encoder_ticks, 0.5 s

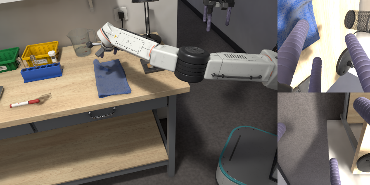R joints 137 22 79 104 99 107 -137, 434 23 1111, 0 0 -100, 0 100 0, 116. L joints 107 45 71 55 -33 -61 -110, 879 342 1016, 57 -45 -69, 56 -40 73, 66. Torso joints 634. Camera 97 1112 1605, 48 -61 -64, -83 -56 -9
3605,2303,2945,3235,3178,3265,487,116,3271,2555,2855,2677,1669,1358,793,66,634

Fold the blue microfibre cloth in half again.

3605,2303,2945,3235,3178,3265,487,116,3267,2550,2863,2680,1665,1386,773,66,634
